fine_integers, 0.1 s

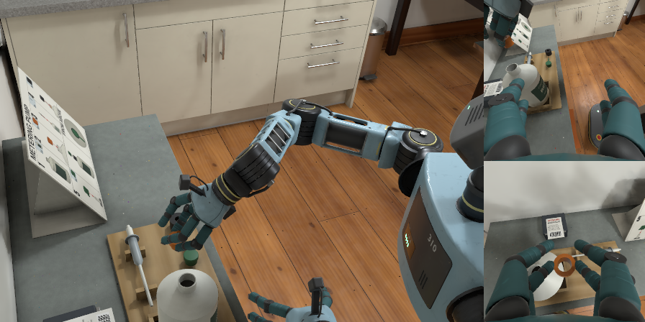R 602 -47 290, 70 14 -70, 19 -98 0, 28, tips 19 -22 131, 19 22 131, -19 23 131, -19 -23 131. L 384 102 272, 22 -81 -54, -98 -18 -12, 112, tips 19 66 131, 19 -66 131, -19 -66 131, -19 66 131. Base. Camera 535 653 1092, -6 -75 -66, -100 3 6
60187,-4678,28975,-28160,-2735,-11854,2782,1856,-2200,13121,1857,2202,13096,-1857,2306,13146,-1857,-2260,13095,38433,10242,27165,17760,-15708,10798,11170,1857,6612,13103,1857,-6616,13100,-1857,-6616,13100,-1857,6616,13100,0,0,0

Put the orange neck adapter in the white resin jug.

58557,213,27684,-28394,-2750,-11336,2822,1856,-2217,13126,1857,2233,13104,-1857,1604,12945,-1857,-1689,12933,38436,10270,27166,17751,-15711,10811,11170,1857,6612,13103,1857,-6616,13100,-1857,-6616,13100,-1857,6616,13100,8,0,-3
